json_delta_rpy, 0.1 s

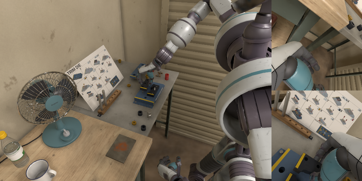R 488 -390 949, -1 0 -100, 99 -10 -1, 30, tips 22 33 153, 29 84 154, 6 84 154. L 221 25 778, -20 -90 -39, -87 -2 49, 40, tips 21 -27 153, 30 -88 155, 6 -88 154. Base. Camera 211 596 1695, 26 -74 -62, -95 -31 -4

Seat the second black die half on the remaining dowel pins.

{"right": {"position": {"x": -0.4, "y": -0.5, "z": -2.5}, "grip": 0.13}}
